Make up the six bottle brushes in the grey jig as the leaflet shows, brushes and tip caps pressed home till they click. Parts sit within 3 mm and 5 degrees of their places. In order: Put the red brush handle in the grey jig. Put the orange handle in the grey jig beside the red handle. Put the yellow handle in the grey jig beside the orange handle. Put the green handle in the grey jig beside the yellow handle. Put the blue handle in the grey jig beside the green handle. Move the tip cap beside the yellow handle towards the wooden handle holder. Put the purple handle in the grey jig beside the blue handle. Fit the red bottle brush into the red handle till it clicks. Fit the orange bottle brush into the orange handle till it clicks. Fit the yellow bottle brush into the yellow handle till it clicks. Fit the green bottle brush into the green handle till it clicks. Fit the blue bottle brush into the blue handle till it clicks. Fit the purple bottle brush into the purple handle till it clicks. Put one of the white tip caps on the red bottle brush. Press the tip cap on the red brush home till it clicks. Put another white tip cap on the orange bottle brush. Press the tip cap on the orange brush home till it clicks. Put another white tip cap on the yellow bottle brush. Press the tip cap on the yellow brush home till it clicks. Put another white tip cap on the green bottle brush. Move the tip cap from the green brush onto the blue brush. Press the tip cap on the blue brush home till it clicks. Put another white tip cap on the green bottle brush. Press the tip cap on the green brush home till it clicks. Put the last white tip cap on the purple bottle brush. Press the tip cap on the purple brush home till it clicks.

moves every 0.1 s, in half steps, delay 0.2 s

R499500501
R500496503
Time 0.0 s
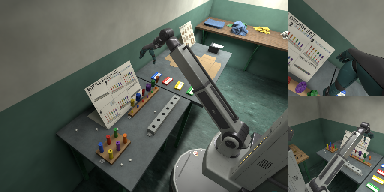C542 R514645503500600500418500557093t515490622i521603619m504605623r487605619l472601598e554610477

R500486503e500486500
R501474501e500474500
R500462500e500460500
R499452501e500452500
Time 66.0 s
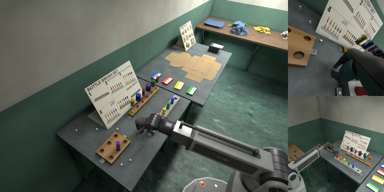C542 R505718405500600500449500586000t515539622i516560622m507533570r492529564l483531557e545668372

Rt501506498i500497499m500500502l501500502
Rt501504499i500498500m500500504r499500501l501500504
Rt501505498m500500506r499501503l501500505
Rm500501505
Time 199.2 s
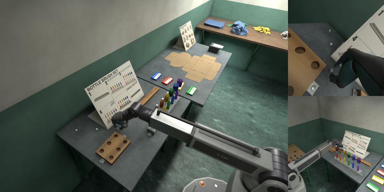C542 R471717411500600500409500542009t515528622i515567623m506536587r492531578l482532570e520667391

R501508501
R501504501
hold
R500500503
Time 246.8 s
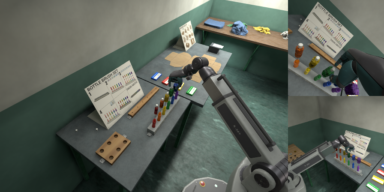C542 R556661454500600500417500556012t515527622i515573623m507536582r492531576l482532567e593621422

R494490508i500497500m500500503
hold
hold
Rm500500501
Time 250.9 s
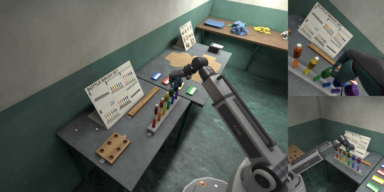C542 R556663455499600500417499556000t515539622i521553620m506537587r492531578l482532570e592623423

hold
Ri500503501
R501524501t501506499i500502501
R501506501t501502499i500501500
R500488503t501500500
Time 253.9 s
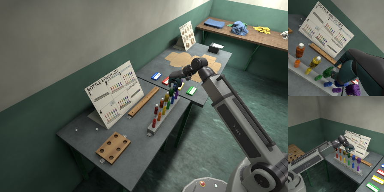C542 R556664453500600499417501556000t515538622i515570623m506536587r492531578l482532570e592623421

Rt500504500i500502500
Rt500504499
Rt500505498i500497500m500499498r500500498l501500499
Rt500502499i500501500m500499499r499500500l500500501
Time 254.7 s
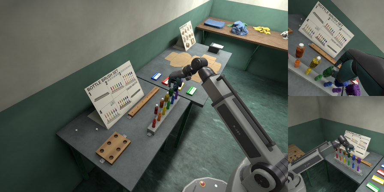C542 R556664453500600499417501556000t516541622i515569623m506537587r491531579l481532571e592623421

Ri500496499
Ri501495499
Rt500502498i500501500
Rt500507497i500498500m500499499r500500498l501500499
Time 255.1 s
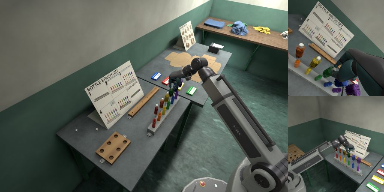C542 R556664453500600499417501556000t515540623i515564622m506537587r491531578l481532571e592623421

Rt501512495i501493499m500498496r501499496l502499497
Ri501490498m500498496l502499496
R499500501m500498496r500499496l502499496
R499498501m500498496r500499496l502500496
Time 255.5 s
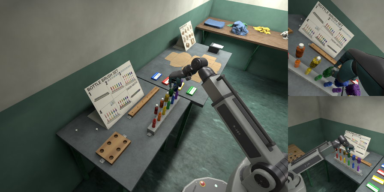C542 R556664453500600499417501556000t516541622i516564622m506537586r492531576l482531568e592623421

R499496501i501493499m500498496r500499496l502500496
R499496501m500498496r500499496l501499496
R499496501m501498496r500499496l500499496
Rt500511496i501491498m501498496r500499496l500499497
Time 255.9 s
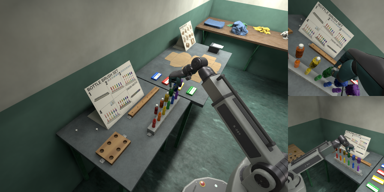C542 R556663453500600499417501556000t516542622i515564622m506536584r492529572l484531563e592623421

Rm501498496r500499496l500500497
Rm500498496r500499496
hold
R499498501m500499496r500500496l500501499
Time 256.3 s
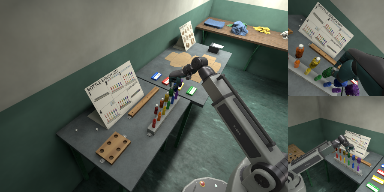C542 R556663453500600499417501556000t516541622i516564622m507535582r492528568l483530559e592623421

R499496501
R500492500
R500490500m500499496r500501498l501500500
R500482503
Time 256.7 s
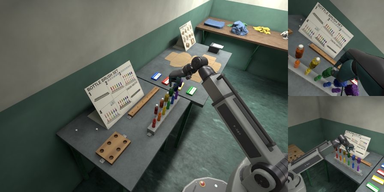C542 R556662453500600500417501556000t516542622i515564622m506535580r492528565l483531557e592622421

R501468507500502500500
R512462524500506500500m501499496r499500498
R530462552500512500500
R539482562500516500500m500499496
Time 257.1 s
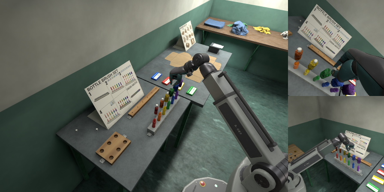C542 R557655456500600500418500557000t515542622i515564622m506535578r492529565l483531557e593616423

R539510556500514500500m500499496
R531528542500512500500
R516532523501508499500t501510496m500499496
R505524509501504499500
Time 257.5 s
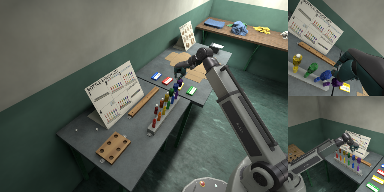C542 R565656467500600499425500566000t515542622i515564622m507534574r492529564l483531556e598616432

hold
Rm500499498
hold
hold
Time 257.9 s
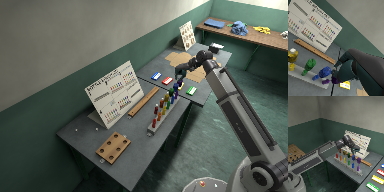C542 R566659468500600500426500567000t515542622i515564622m507534571r492529564l483531556e599619432

R495508491
R492514483
R493514490
R496510501
R498508507
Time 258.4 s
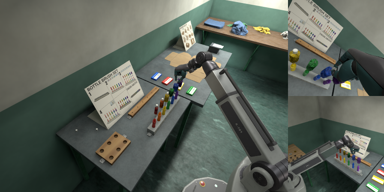C542 R565661466500600500426500567000t515542622i515564622m507533571r492529564l483531556e598621430

R500506506
hold
R499502501
hold
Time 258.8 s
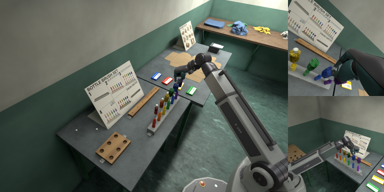C542 R565662467500600500426500567000t515542622i515564622m507533571r492529564l483531556e598622430

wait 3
R499502499
R499504499
R499504501
R499504501
R499506501
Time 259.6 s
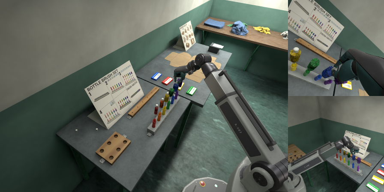C542 R565663467500600500426500567000t515542622i515564622m507533571r492529564l483531556e598622430

hold
hold
hold
Rt501505498i501495499r500500499
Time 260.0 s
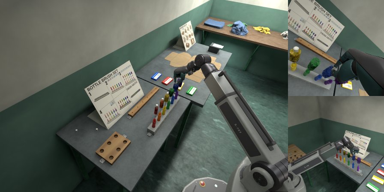C542 R565664467500600500426500567000t515542622i515565622m507533571r492529564l483531556e598623430

Rt500501500i500501500m500500501r500500501l500500501
Rt500499500m500500501r500500499l500500499
Rt500499500m500500499r500500499l501500500
Rt500499500i500501500m500500499r500500499l501500500
Rt500499500
Rt500495499i500505500m500500501r500500501l500500501
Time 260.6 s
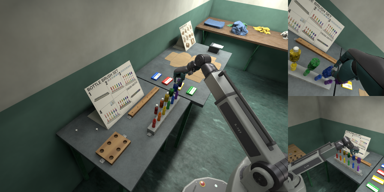C542 R565664467500600500426500567000t515540622i515566623m507534571r492528564l483531556e598623430

Rt500491499i500507500m500501503r500500503l500500502
Rt500488500m500500508r499502509l500500507
Rm500500510l500500509
R499492501i499500500m500502510r499501505l499501510
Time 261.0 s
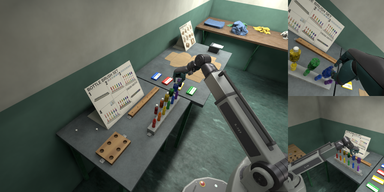C542 R565664467500600500426500567005t515533622i516572623m507534574r492529568l483530558e598623430

R499478501i499498500m500502507r500501503
R498474504m500502504r500501503l500502505
R498480510i500497500m499501503r500501503l500501502
R497490511i500497500r500501503l500501502
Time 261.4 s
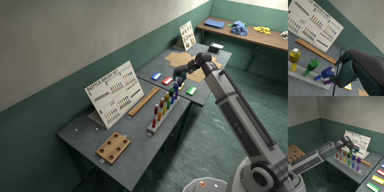C542 R565660467500600500426500567011t515528622i515572623m507535585r492531575l482531568e598620431

Ri500497500l500501502
hold
R499500501
Ri500499500
Rt500506500i501498500
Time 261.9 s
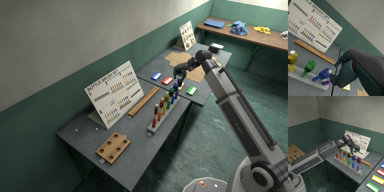C542 R565658469500600500426500567010t515528622i515568623m506536586r492532578l482533570e597618432

hold
Ri501498500
Rt501506499i501498500
Rt501506499i501498500
Rt501506499i501498500
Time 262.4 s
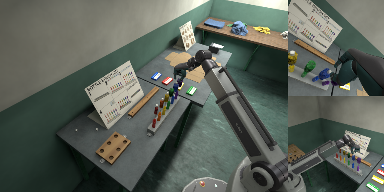C542 R565658469500600500426500567002t515534622i516566623m506536586r492532578l482533570e597618432

Rt501506500i501498500
Ri501497500
Ri502495499
Ri501495499
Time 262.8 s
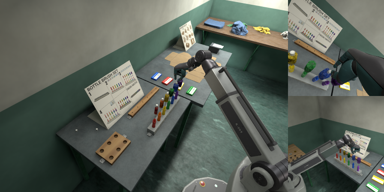C542 R565658469500600500426500567000t516540622i517563623m506536586r492532578l482533570e597618432

Ri501496499
Ri501498500
Ri501498500
R500500500i501498500
R500502500i501496499
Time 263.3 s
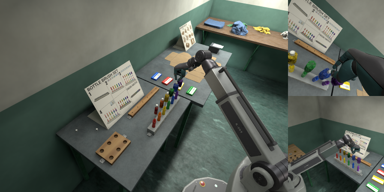C542 R565658469500600500426500567000t517541622i519558622m506536587r492532578l482533570e597618432

R500514500
R500534500
R500536500i501499500
R499520501
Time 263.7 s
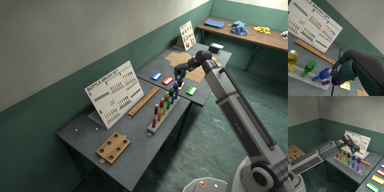C542 R565661468500600500426500567000t517541622i520554621m506536587r492532578l482533570e598622432

Rt500503498
Rt500504498
Rt500506497i500501500
Rt500508497
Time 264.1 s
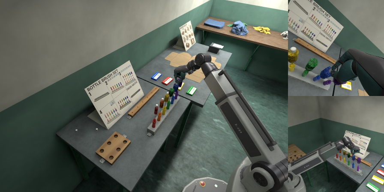C542 R565663468500600500426500567000t517540622i521553620m506536587r492532578l482533570e598622432

Rt499507498
R499508501t500503499
R499496501t500499500i500499500
R497480500i500499500
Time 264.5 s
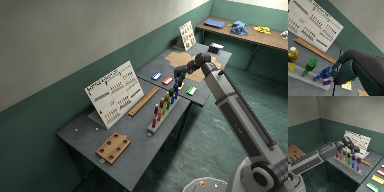C542 R565663468500600500426500567000t516541621i521553620m506536586r492532578l482533570e598622432

R493464496t500498500i500500501
R474462484501498499500t499495500i498506501
R443470466503496497500t499492501i497509502
R419482452504494496500t499489501i497512502
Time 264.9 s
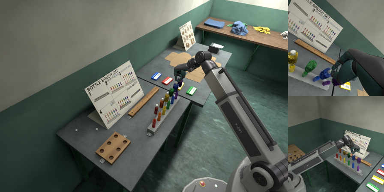C542 R564657467500600500426500567000t516539621i521553621m506536586r492532578l482533570e595617430

R410496445506492495500i497509501
R406506443506490495500i497506500
R404510442507490496500t500499500
R404510442507490496500
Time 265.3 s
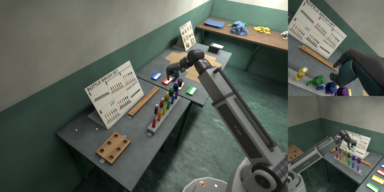C542 R546654456504600504422501563007t515529622i517566623m506536586r492532578l482533570e578615420

R406510440507488496500
R406510440507488496500
R404510442509488495500
R406510443509486495500
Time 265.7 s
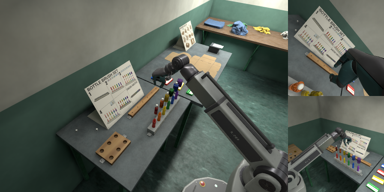C542 R525656443508599510417500556009t515528622i516567623m506536586r492532578l482533570e560617408

R406510443507486496500
R406510443509488497500
R404510445510488496500
R405510446510486496500
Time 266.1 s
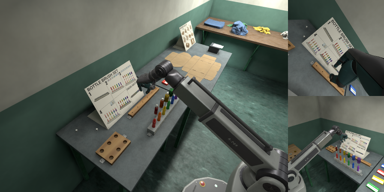C542 R504658431511598518412501548009t515528622i516567623m506536586r492532578l482533570e541618397

R405510446509488497500
R405510446509488497500
R405512449509488497500
R402510452507490499500
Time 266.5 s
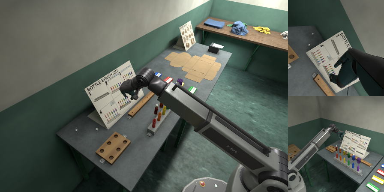C542 R482661418512596527408501540008t515528622i516567623m506536586r492532578l482533570e522620386

R401510453507490499500
R403514464507490499500
R406518481507492499500
R417538496504494499500
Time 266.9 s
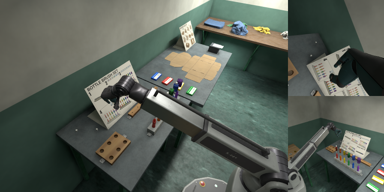C542 R460663408512593533405501533008t515528622i516567623m506536586r492532578l482533570e502623377

R435570504503494500500
R454592510
R471602508
R483608505
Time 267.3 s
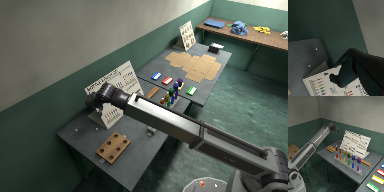C542 R443675406512592537404501528008t515528622i516567623m506536586r492532578l482533570e487635377

R490608504
R494602503
R497590503
R500574503
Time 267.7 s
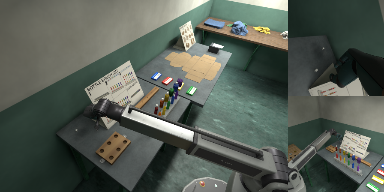C542 R439698407512592537404501528008t515528622i516567623m506536586r492532578l482533570e484655377

R501552501
R501530501
R501512501
hold
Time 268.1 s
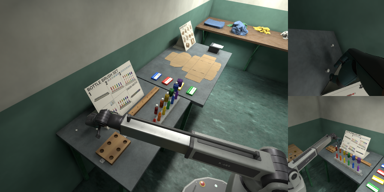C542 R438713407512592537404501528008t515528622i516567623m506536586r492532578l482533570e484666377

hold
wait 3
R503498503
hold
hold
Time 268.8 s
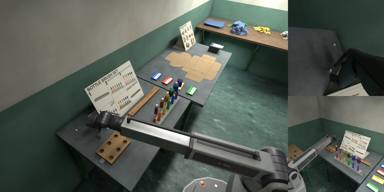C542 R438714407511592537404501528008t515528622i516567623m506536586r492532578l482533570e485667377

hold
R501510504
R501520507
R501522507
R500520506
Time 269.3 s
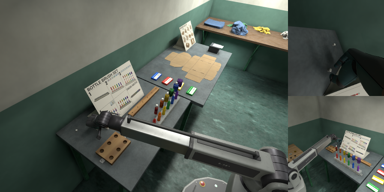C542 R439715408511592537404501528008t515528622i516567623m506536586r492532578l482533570e485669378

R500514503
R500508503
R501504501
hold
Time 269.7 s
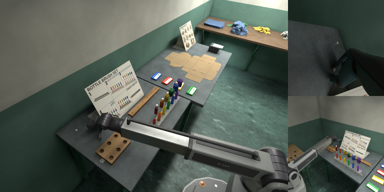C542 R438719408511592537404501528008t515528622i516567623m506536586r492532578l482533570e484671378

hold
Rt500499500
hold
R501498501
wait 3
Rt500503500i500496499
Rt500505500i500494499
R501498501i500496499
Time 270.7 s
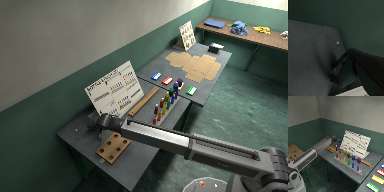C542 R439719408511592537404501528008t515528622i516566623m506536586r492532578l482533570e485671378

Rt500505500i500501500
Rt500504500
Rt500504500
Rt500504500i499502501
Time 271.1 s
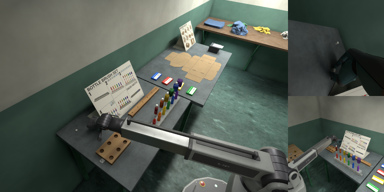C542 R439719408511592537404501528001t515534622i516564622m506536586r492532578l482533570e485671378

Rt500504500
Rt500504500i500501500
Rt500504500i500497500
Rt500504500
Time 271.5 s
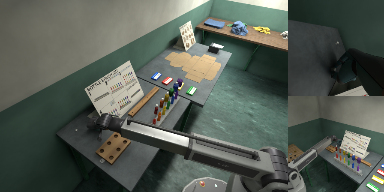C542 R439719408511592537404501528000t515539622i515566623m506536586r492532578l482533570e485671378

Rt500504500i500499500
Rt500503498i500501500r500500499
Rt501507496i501496499m501499497r500499497l501499498
Rt501510495i501492498m501498496r500499496l501499496
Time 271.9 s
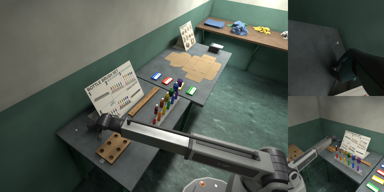C542 R439719408511592537404501528000t515540623i515565623m506537587r492532578l482533570e485671378

Rt500508497m501498496r500499496l502499496
R500488500m500498496r500499496l502500496
R497470494i501493499m500498496r500499496l502500496
R495460483m500498496r500499496l501499496
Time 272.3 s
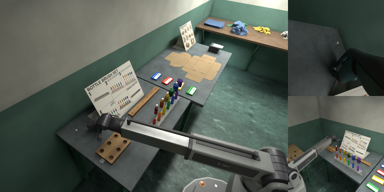C542 R439718408511592537404501528000t516541621i516563622m507536585r492531574l483531566e485670378

R491458464m500498496r500499496l501499496
R496468457m500498496r500499496l500499496
R504486469
R509514480t500509497i501493499m500499496r500499496l500500498
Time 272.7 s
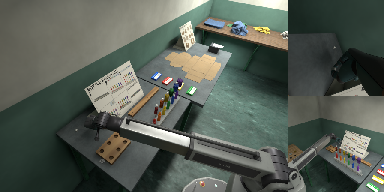C542 R437710401511592537404500528000t516541621i516563622m506535582r492529570l484530560e484663372

R506540489m501499496r500499496l500501498
R502546496t500510497i501492498m501499496r500500496
R501536501i501491498m501499496r500500496
R501522501
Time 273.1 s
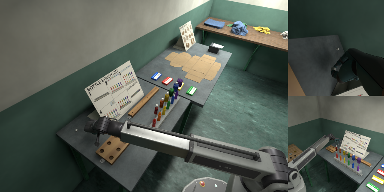C542 R438717398511592537404500528000t515541622i516563622m507534579r492528566l483531557e485669369

Rm500499496r500500497
hold
Rt501510496m500499496
hold
